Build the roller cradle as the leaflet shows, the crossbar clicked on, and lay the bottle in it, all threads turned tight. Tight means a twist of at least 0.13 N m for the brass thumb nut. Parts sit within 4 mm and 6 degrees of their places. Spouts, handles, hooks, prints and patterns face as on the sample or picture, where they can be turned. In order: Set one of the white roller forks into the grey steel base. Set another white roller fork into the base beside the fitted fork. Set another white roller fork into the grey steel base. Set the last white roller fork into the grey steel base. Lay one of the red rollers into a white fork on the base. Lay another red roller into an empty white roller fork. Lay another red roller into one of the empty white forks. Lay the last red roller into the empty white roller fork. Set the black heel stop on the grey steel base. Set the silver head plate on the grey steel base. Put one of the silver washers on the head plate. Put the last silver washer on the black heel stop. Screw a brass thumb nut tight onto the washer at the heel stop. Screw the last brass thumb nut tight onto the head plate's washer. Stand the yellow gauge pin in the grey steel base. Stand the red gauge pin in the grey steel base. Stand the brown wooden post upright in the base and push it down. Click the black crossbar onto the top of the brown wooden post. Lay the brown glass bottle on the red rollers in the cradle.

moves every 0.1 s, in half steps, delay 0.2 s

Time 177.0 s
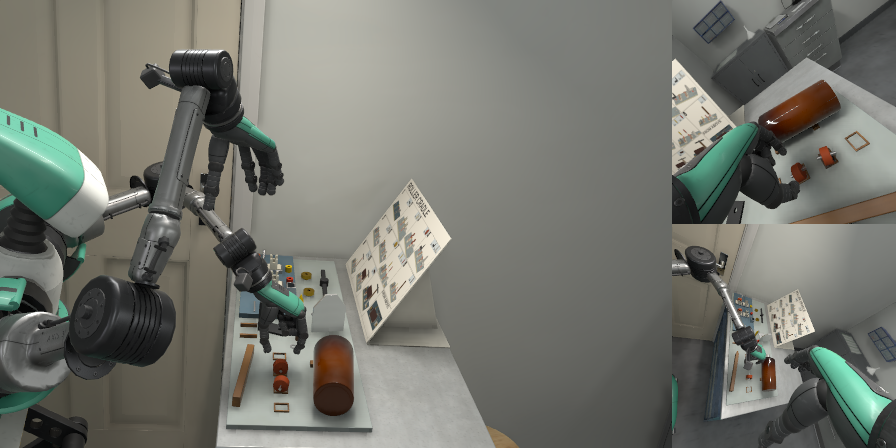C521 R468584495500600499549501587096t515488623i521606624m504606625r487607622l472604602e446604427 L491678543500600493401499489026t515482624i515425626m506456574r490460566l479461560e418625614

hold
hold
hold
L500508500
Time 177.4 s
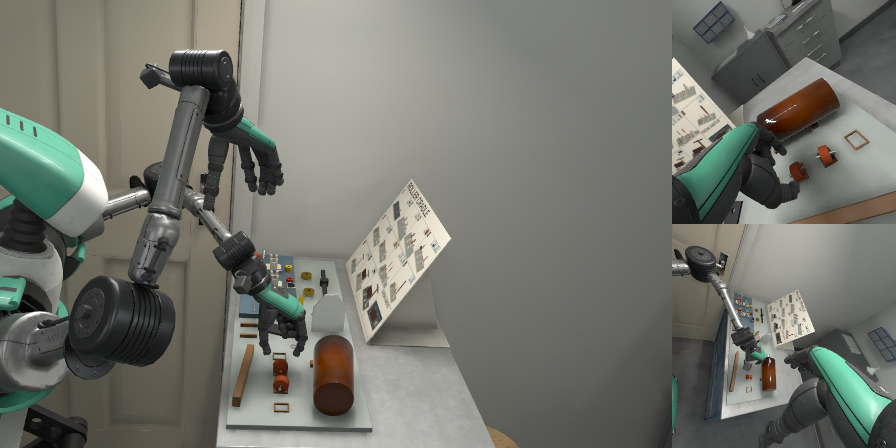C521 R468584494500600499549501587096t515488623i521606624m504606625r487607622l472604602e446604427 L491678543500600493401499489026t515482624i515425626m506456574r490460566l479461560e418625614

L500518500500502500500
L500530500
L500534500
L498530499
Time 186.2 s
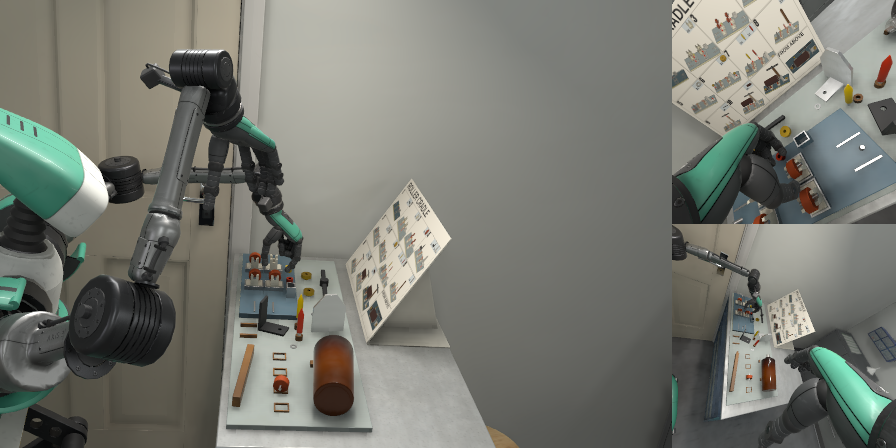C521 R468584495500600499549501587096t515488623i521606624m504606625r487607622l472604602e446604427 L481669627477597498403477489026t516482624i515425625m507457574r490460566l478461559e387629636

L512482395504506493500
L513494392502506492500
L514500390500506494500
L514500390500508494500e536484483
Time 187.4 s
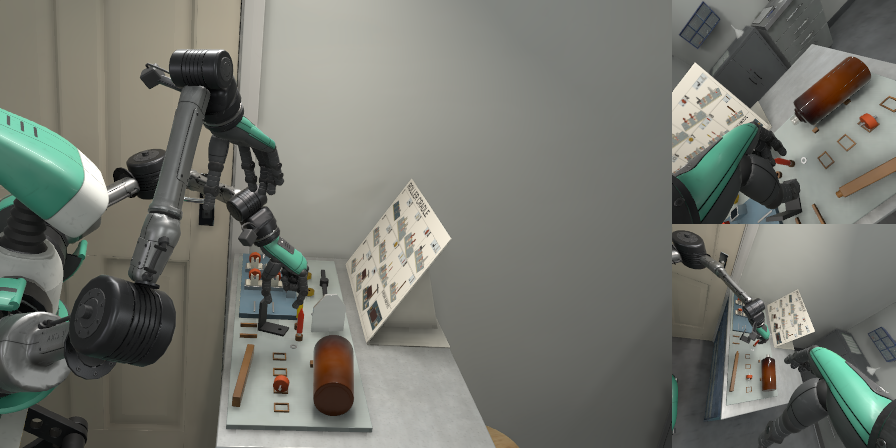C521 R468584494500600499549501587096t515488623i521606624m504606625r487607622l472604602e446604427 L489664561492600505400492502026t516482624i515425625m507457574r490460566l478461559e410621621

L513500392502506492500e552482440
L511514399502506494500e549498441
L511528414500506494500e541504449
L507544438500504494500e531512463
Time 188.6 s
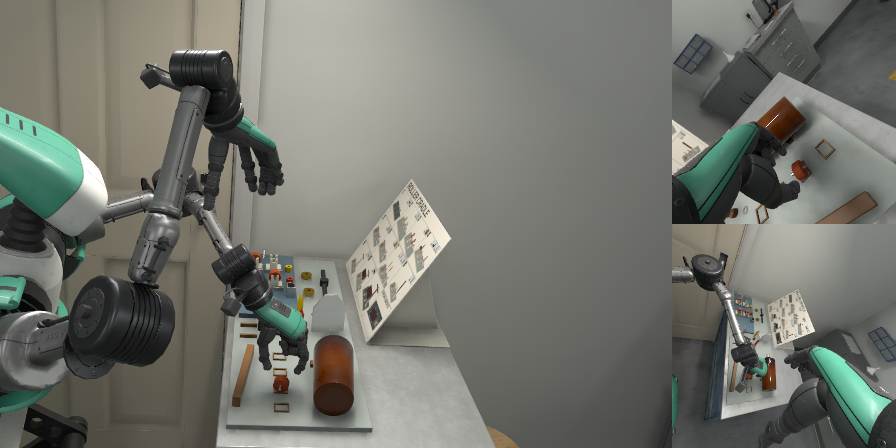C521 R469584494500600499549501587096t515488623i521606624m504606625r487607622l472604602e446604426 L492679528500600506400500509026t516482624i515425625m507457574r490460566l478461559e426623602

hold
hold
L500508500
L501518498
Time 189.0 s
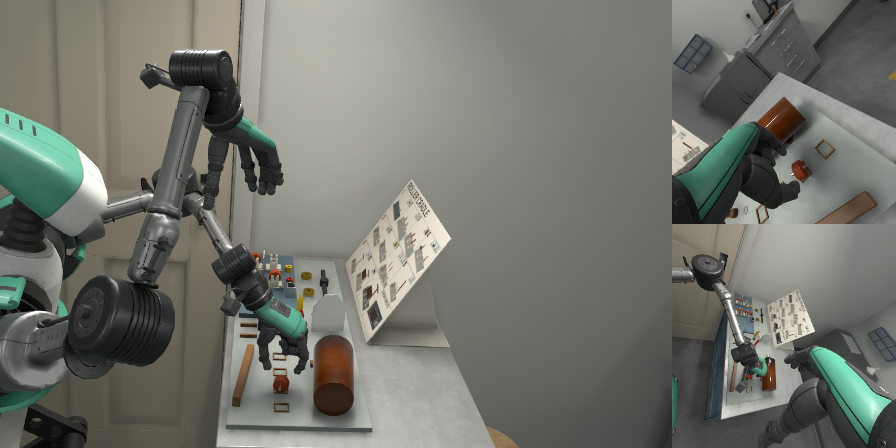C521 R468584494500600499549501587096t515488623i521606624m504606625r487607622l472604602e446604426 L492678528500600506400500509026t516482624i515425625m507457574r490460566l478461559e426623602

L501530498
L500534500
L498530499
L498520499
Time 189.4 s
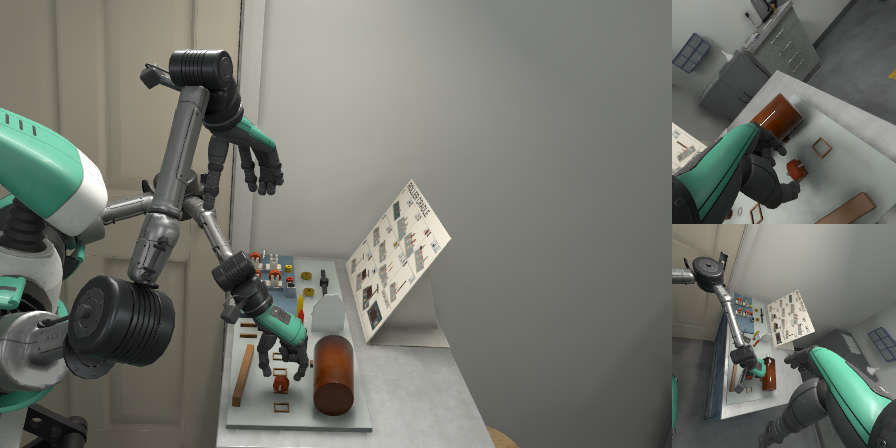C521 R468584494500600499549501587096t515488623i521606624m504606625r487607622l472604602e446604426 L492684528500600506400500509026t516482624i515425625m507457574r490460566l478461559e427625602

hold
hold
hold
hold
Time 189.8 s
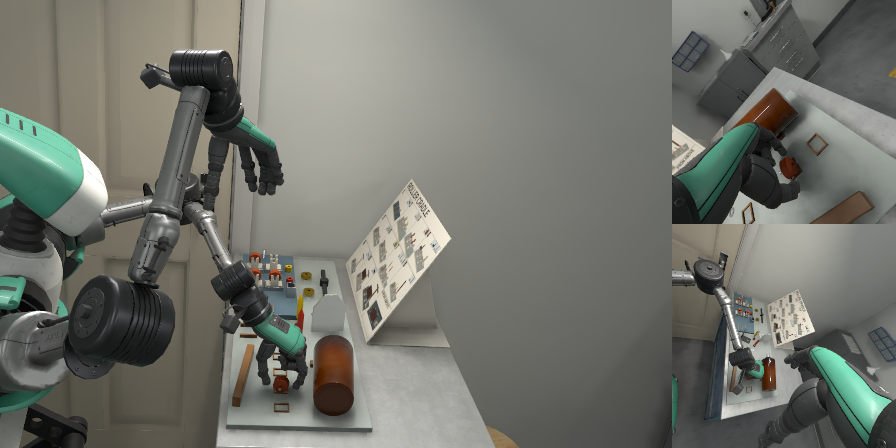C521 R468584494500600499549501587096t515488623i521606624m504606625r487607622l472604602e446604427 L492687528500600506400500509026t516482624i515425625m507457574r490460566l478461559e427627602

Lt500497500i500502500
Lt500495500i500505500
hold
Lt500496500i500505500
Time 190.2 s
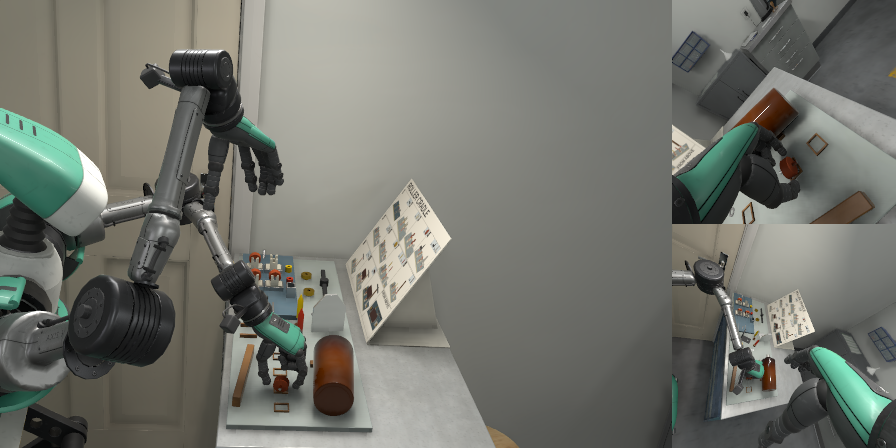C521 R468584494500600499549501587096t515488623i521606624m504606625r487607622l472604602e446604426 L492686528500600506400500509022t516479624i515427625m507457574r490460566l478461559e427627602

Lt500496500i500505500
Li500505500
Lt499496500i500505500
Lt499499500i500501500
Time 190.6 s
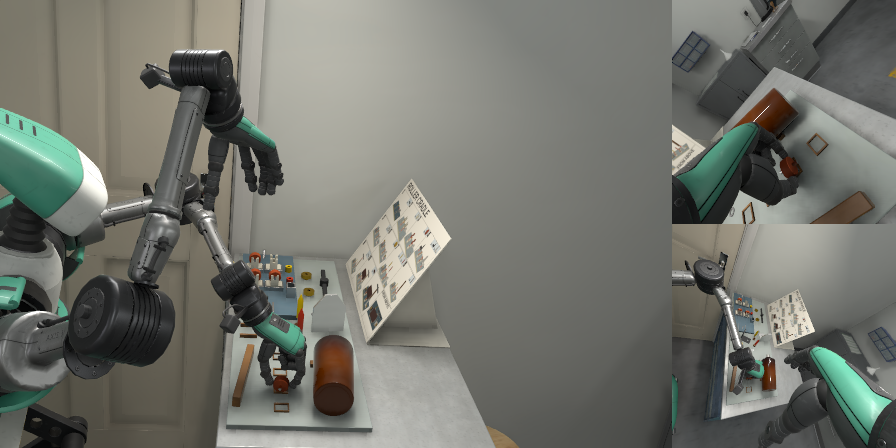C521 R468584494500600499549501587096t515488623i521606624m504606625r487607622l472604602e446604426 L492686528500600506400500509015t516475624i515433625m507457574r490460566l478461559e427627602

Lt500494499i501505499m500500499r500500499
Lt501490497i501510497m500500497r500500497l501500497
Lt501487496i501513496
Lt501488497m500500497r500500497
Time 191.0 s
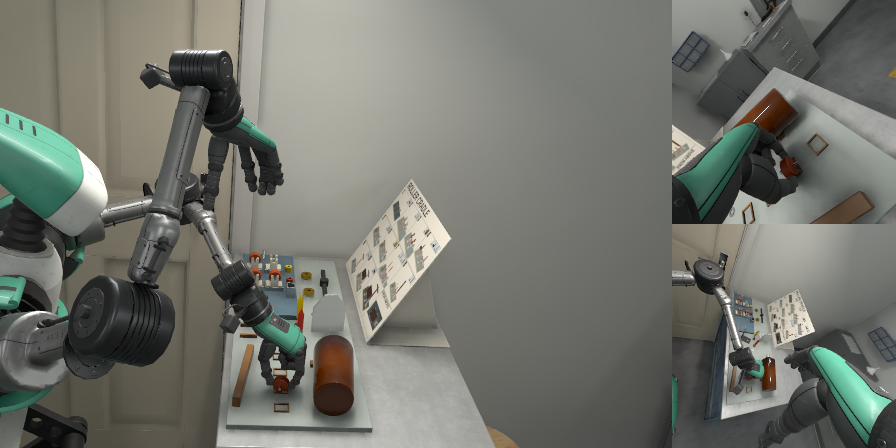C521 R468584494500600499549501587096t515488623i521606624m504606625r487607622l472604602e446604426 L492686528500600506400500509013t515474624i515434625m507457573r490460565l479461559e427627602

Lt501487497i502513497m500500497r500500497l501500498
Lm500500497l501499498
Lm500500497r500500497l500500498
L500498500i502513496m500500497l500500498
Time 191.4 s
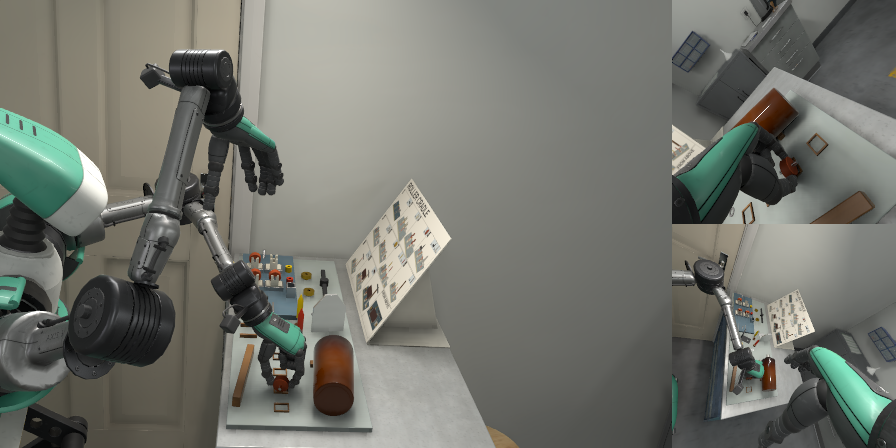C521 R468584494500600499549501587096t515488623i521606624m504606625r487607622l472604602e446604426 L492686528500600506400500509013t515473624i515435625m507457569r490460561l479460555e427627602

L500488500m500500497r500499497l500500498
L499472502e496482501
L498444506m500499498r499499498l500499498e491472504
L498424516e485468510
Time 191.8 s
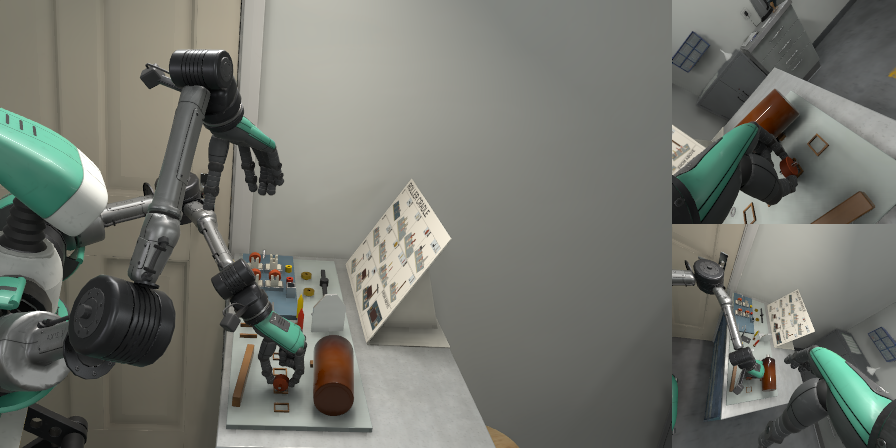C521 R468584494500600499549501587096t515488623i521606624m504606625r487607622l472604602e446604427 L492684528500600506400500509013t515474624i515435625m507457565r491459558l479460553e426625602

L495420542499498502500e471470529
L491432570499496504500m500499498r500499499l500499499e461478545
L487454594498494506500e451492559
L485480608498494508500e445506566
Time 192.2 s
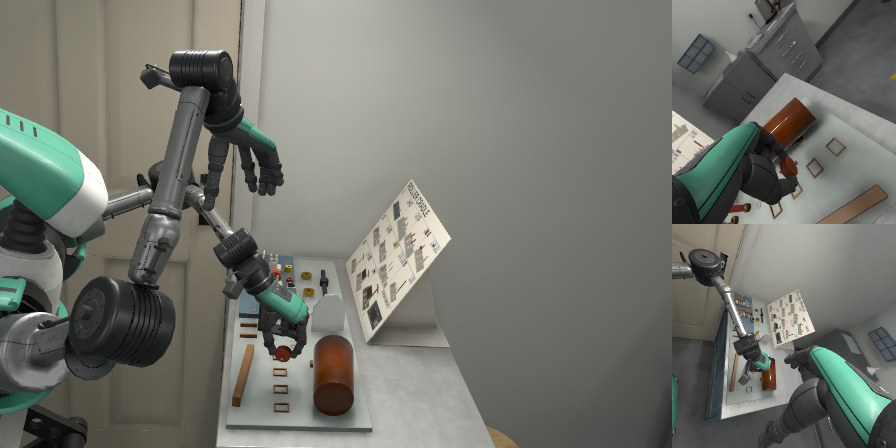C521 R468584494500600499549501587096t515488623i521606624m504606625r487607622l472604602e446604427 L492669537499600506400499507013t515474624i515435625m507455564r490458557l478459551e421619608

L485492616498496508500e438512566
L485498616498496508500e438514560
L485498616498494508500
L485500614500494508500
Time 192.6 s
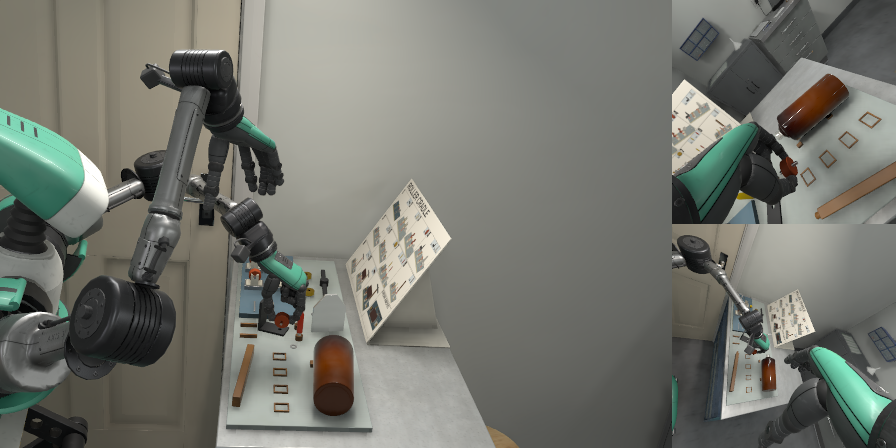C521 R468584495500600499549501587096t515488623i521606624m504606625r487607622l472604602e446604427 L489666560494600504400494504014t515474624i515435625m507455562r490458556l478458551e409621622

L485500614500496506500
L485500616500496506500e443512534
L485500616498494508500
L485498616498494506500
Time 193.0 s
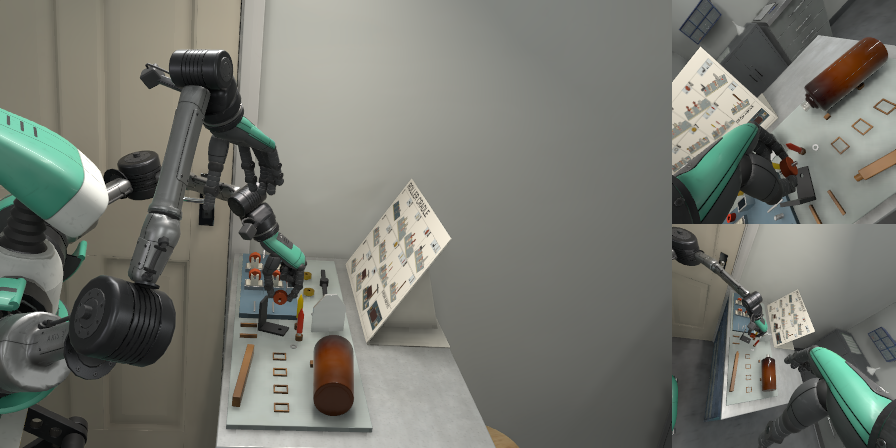C521 R468584494500600499549501587096t515488623i521606624m504606625r487607622l472604602e446604427 L486666584489599503401489501014t515474624i515435625m507455562r490458556l478458551e397625631

L485498616498494506500
L485498616498494508500
L485500614498494508500e472508511
L485500614498496506500e475502508
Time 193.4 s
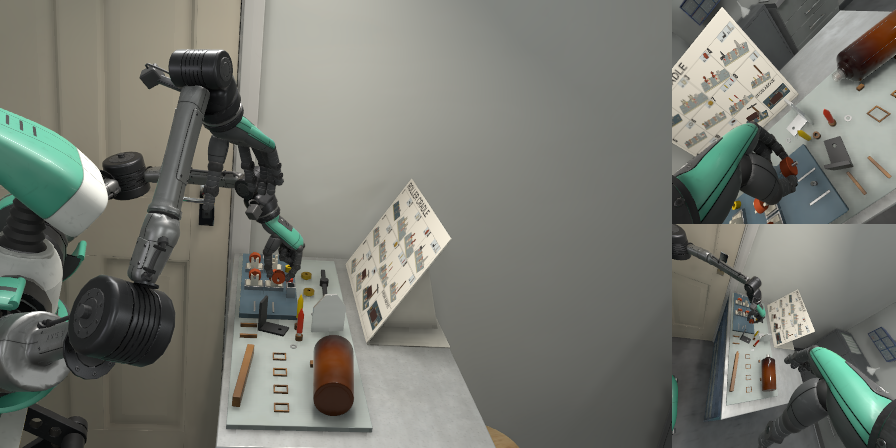C521 R468584494500600499549501587096t515488623i521606624m504606625r487607622l472604602e446604427 L483666609485599500401485497014t515473624i515435625m507455562r490458556l478458551e388629635

L485498616500496506500
L483496616500494506500
L483500614498494506500
L486502610498496506500
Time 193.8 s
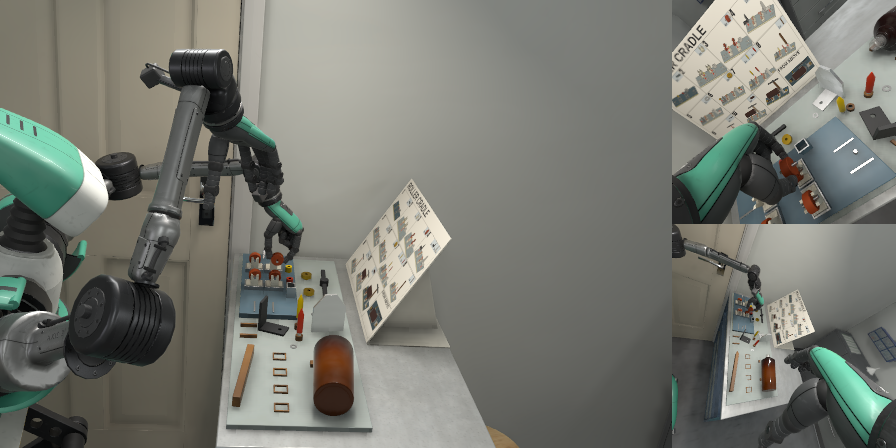C521 R468584494500600499549501587096t515488623i521606624m504606625r487607622l472604602e446604427 L481666633480598499402480493014t515473624i515435625m507455562r490458556l478458551e384630637

L488516596498496506500
L490528574
L493534542501498502500
L498528514e500502500
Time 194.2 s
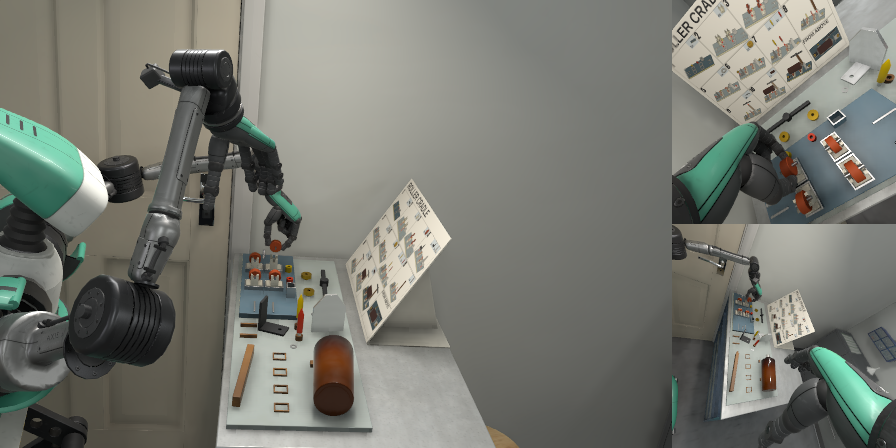C521 R468584495500600499549501587096t515488623i521606624m504606625r487607622l472604602e446604427 L479669653477597496403476491014t515473624i515435625m507455562r490458556l478458551e386631636

L500518500
hold
hold
hold
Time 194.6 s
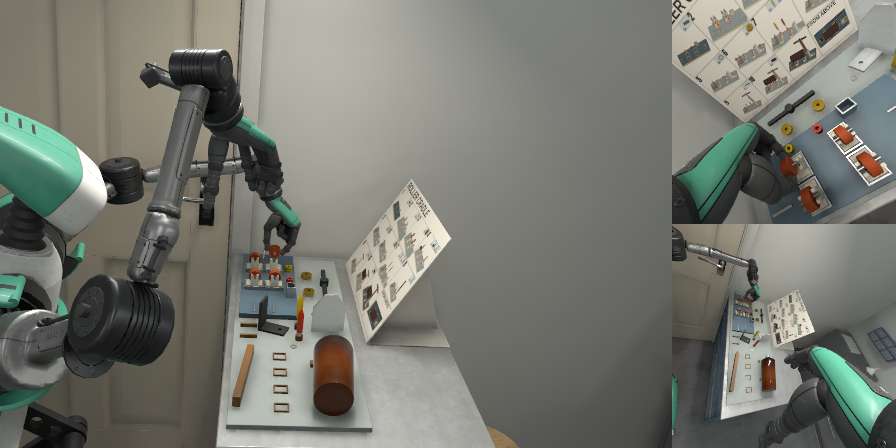C521 R468584494500600499549501587096t515488623i521606624m504606625r487607622l472604602e446603426 L478674655476597497403476491014t515473624i515435625m507455562r490458556l478458551e386632636

hold
hold
hold
hold
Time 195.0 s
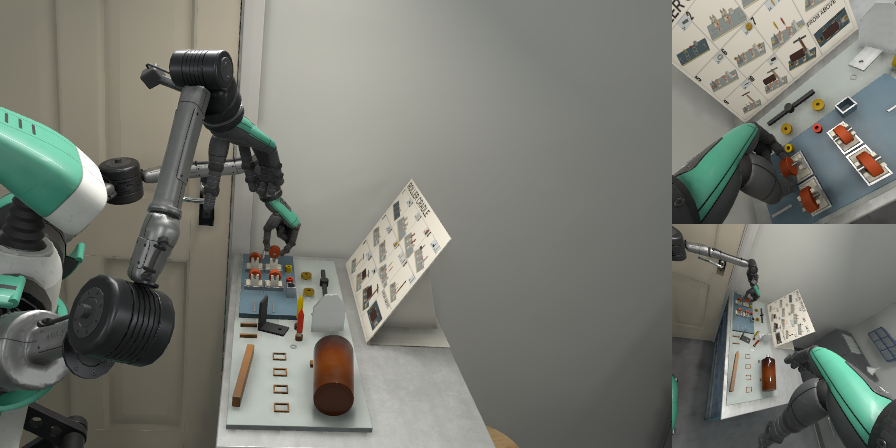C521 R468584494500600499549501587096t515488623i521606624m504606625r487607622l472604602e446603426 L478673655476597497403476491014t515473624i515435625m507455562r490458556l478458551e386632637

L500506500
L500514500498498499500
L500518500
L500516500
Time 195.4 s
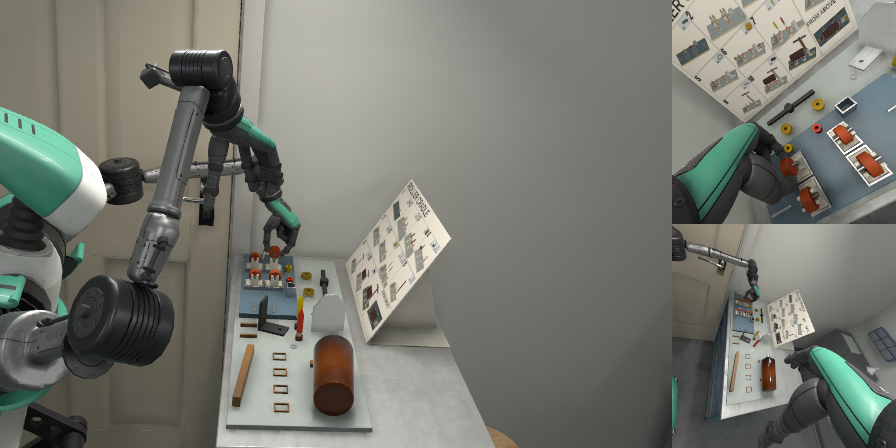C521 R468584494500600499549501587096t515488623i521606624m504606625r487607622l472604602e446603426 L478675655476597496403476490014t515473624i515435625m507455562r490458556l478458551e386632637

L500516500t502487497r500499499
L498516499
L498512499
hold
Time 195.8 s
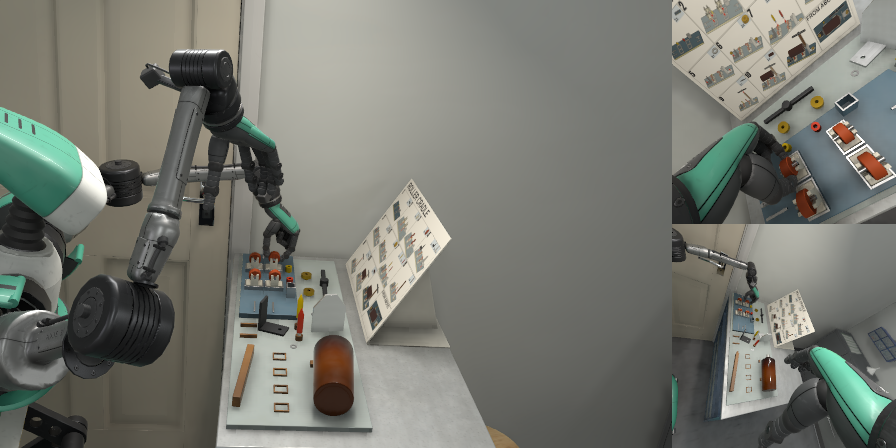C521 R468584494500600499549501587096t515488623i521606624m504606625r487607622l472604602e446603426 L478678655476597496403476490014t516474624i515435625m507455562r490457556l478458551e386634637

hold
hold
Lt501493499i501506499
Lt501500500i500501500
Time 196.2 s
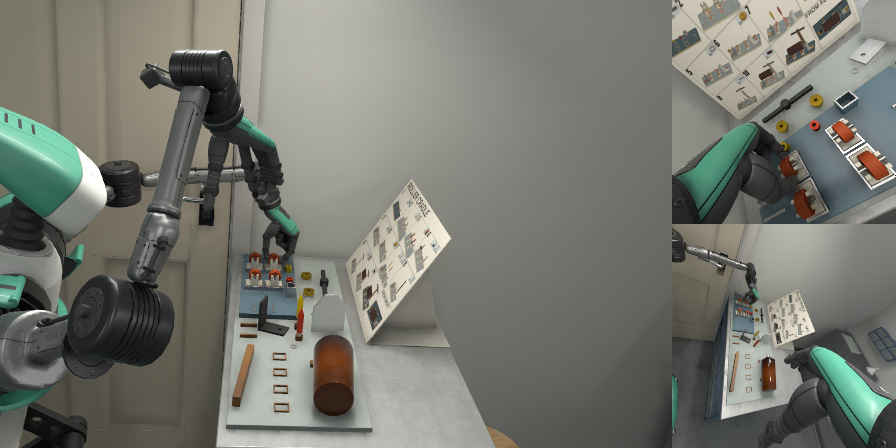C521 R468584494500600499549501587096t515488623i521606624m504606625r487607622l472604602e446603426 L478679655476597496403476490014t516474624i515435625m507455562r490457556l478458551e385634637

Lt500501500i500499500
Lt500502500i500499500
Lt500502500i500498500
Lt500503500i500497500
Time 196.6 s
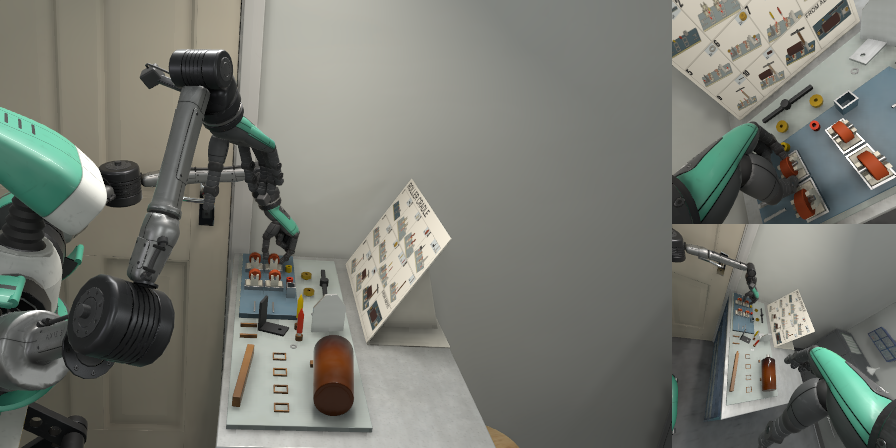C521 R468584494500600499549501587096t515488623i521606624m504606625r487607622l472604602e446603426 L478679655476597496403476490017t516476624i515433626m507455562r490457556l478458551e385634637

Lt500504500i500495500m500501504r500501504l500501503
Lt499502500m500502507r500501503
Lm499501508r500502507l501502506
Lm499500506r500501504l500501504
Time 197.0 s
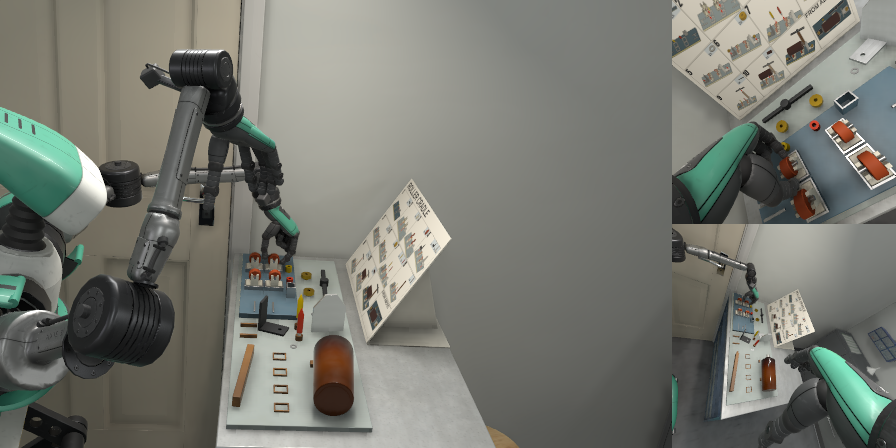C521 R468584494500600499549501587096t515488623i521606624m504606625r487607622l472604602e446603426 L478679655476597496403476490022t516479624i515429626m507456566r490458558l478459553e385634637

Lm500500505l500500503
Lm500500502r500500502l500500502
Lm500500502
Lr500500502
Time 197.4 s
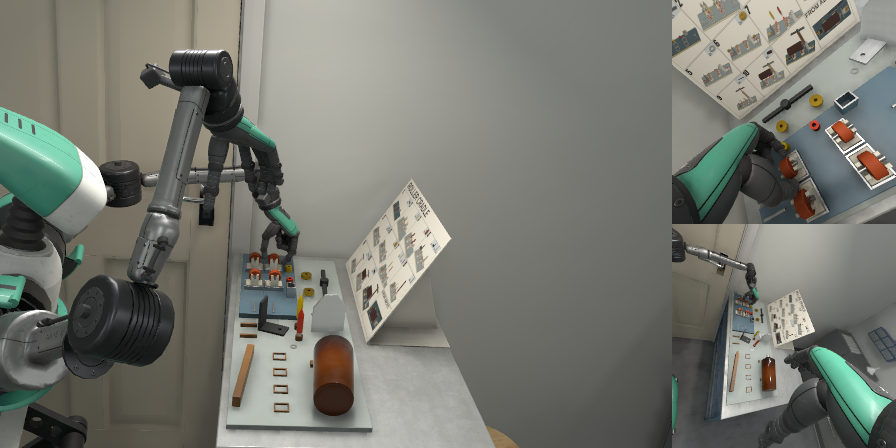C521 R468584494500600499549501587096t515488623i521606624m504606625r487607622l472604602e446603426 L478679655476597496403476490022t515479624i515428626m506457573r490459563l478460557e385634637

L500496500r500500502l501500501
L500488500
L501478498
L501468498l500500501
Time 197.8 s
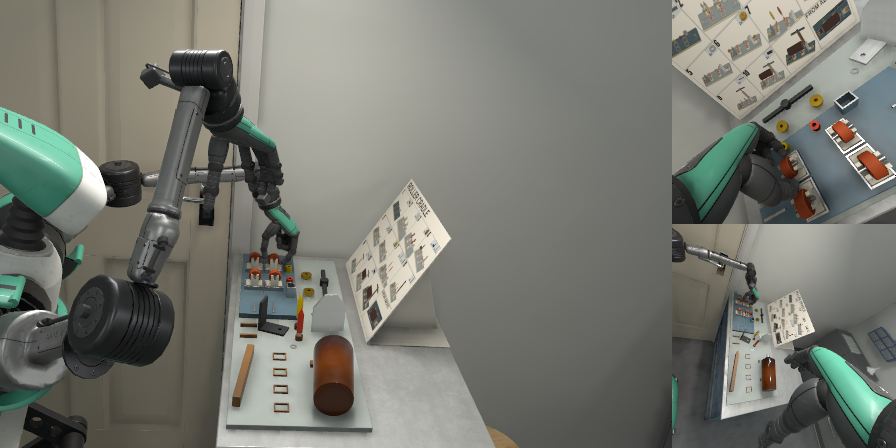C521 R468584494500600499549501587096t515488623i521606624m504606625r487607622l472604602e446603426 L478678655476597496403476490022t515479624i515428626m506457574r490459565l479461559e385634637

L500466500
L498474501
L497486503
hold
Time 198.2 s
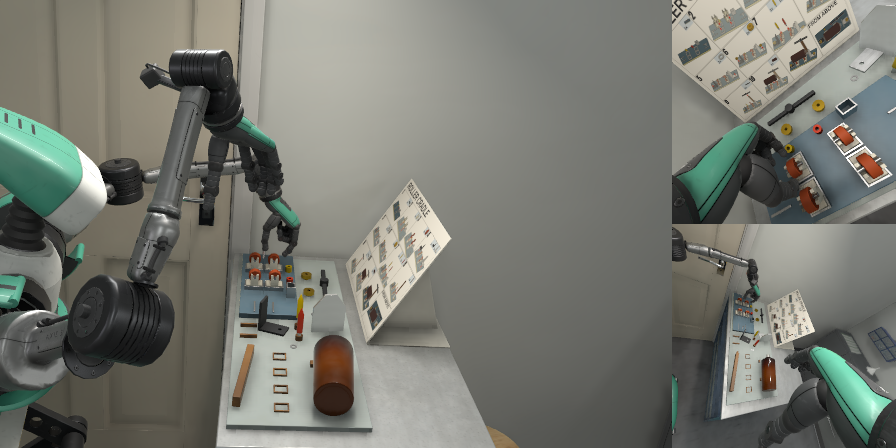C521 R468584494500600499549501587096t515488623i521606624m504606625r487607622l472604602e446603426 L478672655476597496403476490022t515479624i515428626m506457574r490459566l479461560e386632636

L500498500
hold
hold
Lt500501500i500498500m500500501
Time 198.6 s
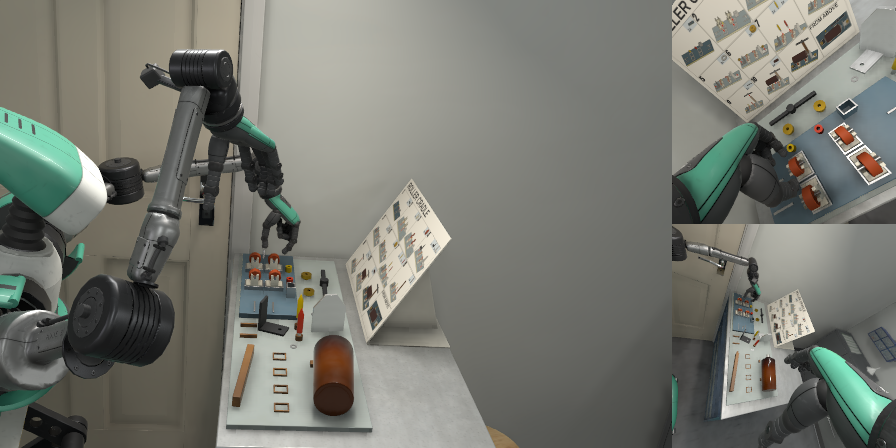C521 R468584494500600499549501587096t515488623i521606624m504606625r487607622l472604602e446603426 L478672655476597496403476490022t515479624i515428626m506457574r490459566l479461560e386632636

Lt500508501i501490501m499499512
Lt500519501i503479501m498488533
Lt500528499i505476500m498458547
Lt500525497i505481498m499446537
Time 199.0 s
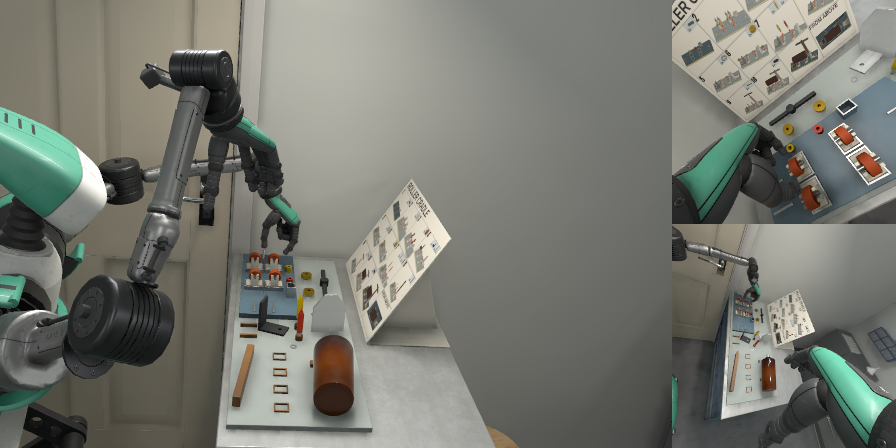C521 R468584494500600499549501587096t515488623i521606624m504606625r487607622l472604602e446603426 L478672655476597496403476490036t515487625i516417627m505456589r490459566l479461560e386632636

Li506487497m502452516
Lt500507499m502473502
Li502496499
hold
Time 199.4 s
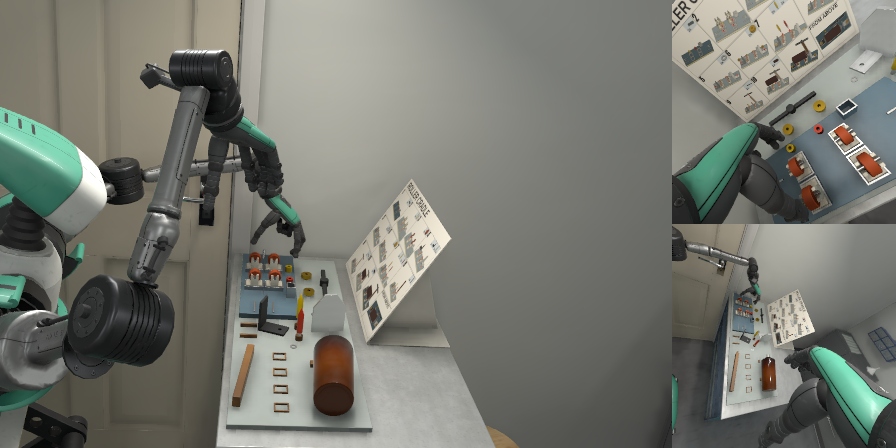C521 R468584494500600499549501587096t515488623i521606624m504606625r487607622l472604602e446603426 L478672655476597496403476490096t515512623i523395624m506398625r490459566l479461560e386632636

Lt500492501i500507501m500504500
L499498489501502498500t500487501i500514501m500510500
L499496473501504498500t500484501i500515501m500512500
L500492448501508496500t500486500i500512500m501512500
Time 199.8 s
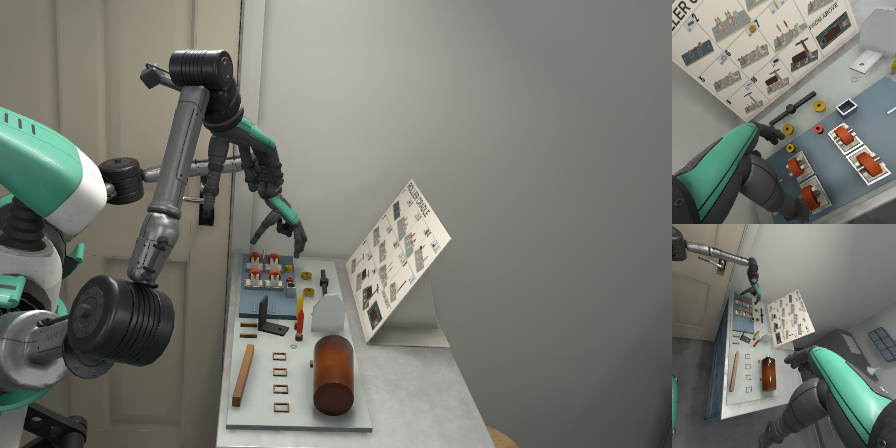C521 R468584494500600499549501587096t515488623i521606624m504606625r487607622l472604602e446603426 L478672654477597496403476490090t515505624i524402625m506399625r490459566l479461560e386632637

L502488426502512492500t500487500i500512500m501512500e478494506
L501484405501516490500t500486500i500512500m500512500
L499484392499518489500t500487500i500512500m500512500
L498482385499518489500t500489500i500512500m500512500
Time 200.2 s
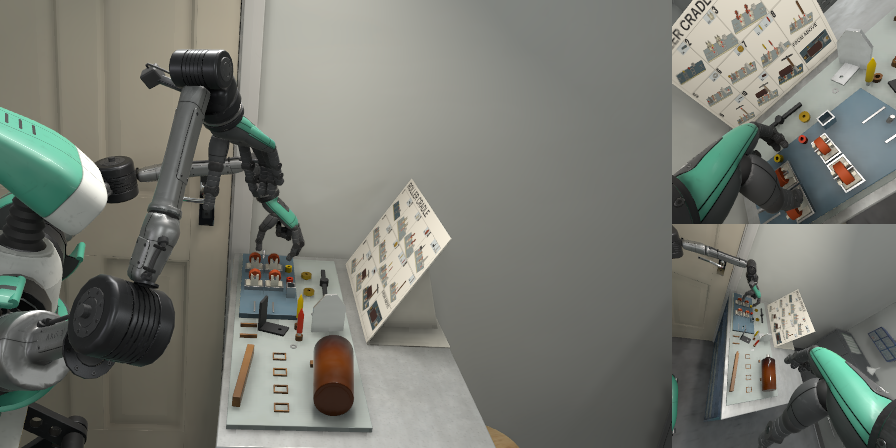C521 R468584494500600499549501587096t515488623i521606624m504606625r487607622l472604602e446604426 L478670640481598499402481498056t515488624i524418625m507415625r490459566l479461560e381632638

L499484384499518489500t500491500i500512500m500512500
L501484384499520487500t500492500i500505500m500512500
L501484384497520487500t500498500i500505500m500505500e504494499
L500484386497520489500t500497500m500505500e507488498
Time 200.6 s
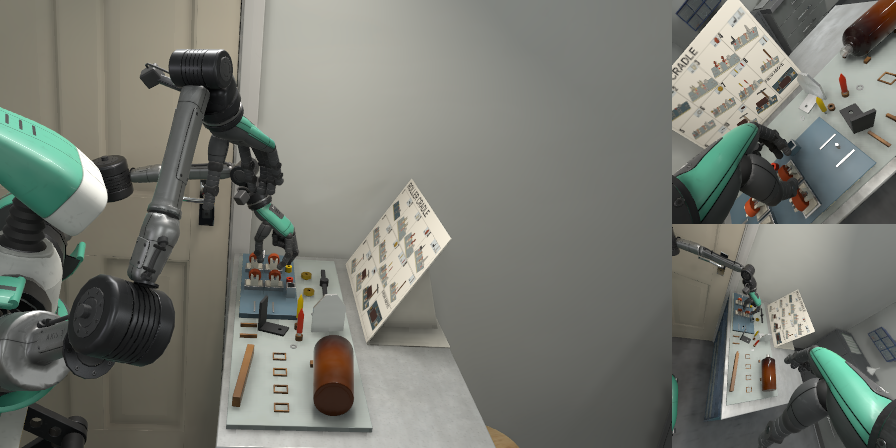C521 R468584494500600499549501587096t515488623i521606624m504606625r487607622l472604602e446604426 L478666616490599501401490511029t515475624i524432625m506430625r490459566l479461560e379632638

L499486390497518489500t500499500i500502500m500501500e514486495
L500494401496516491500t501494499i500503499m500504499r500500499l500500499e516494496
L499508419496514493500t500499500i500501500m500501500r500501501l500501500e520500495
L501522452497508495500t500496499i500503499m500503499r500501500l500500499
